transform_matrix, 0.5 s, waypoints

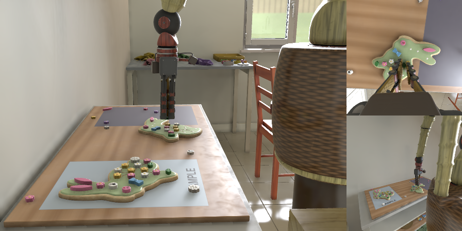R 520 57 73, 2 -1 -100, 47 -88 1, 10. Base. Camera 118 1092 353, 33 -91 -25, -94 -34 -1
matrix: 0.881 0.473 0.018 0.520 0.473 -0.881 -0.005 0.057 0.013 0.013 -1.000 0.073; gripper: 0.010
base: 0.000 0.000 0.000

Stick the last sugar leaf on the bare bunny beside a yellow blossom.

matrix: 0.950 0.311 0.009 0.449 0.311 -0.950 0.000 0.094 0.008 0.003 -1.000 0.068; gripper: 0.009
